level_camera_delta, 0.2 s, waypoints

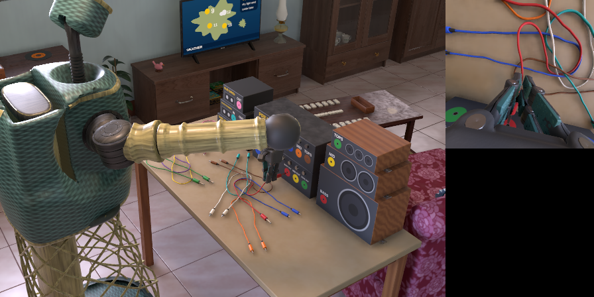R 207 1292 1911, -1 100 -1, -55 0 84, 7. Base. Camera 1350, 1 52 86, 100 -1 0

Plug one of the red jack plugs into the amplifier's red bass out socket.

R505500502500500500501 B500500500
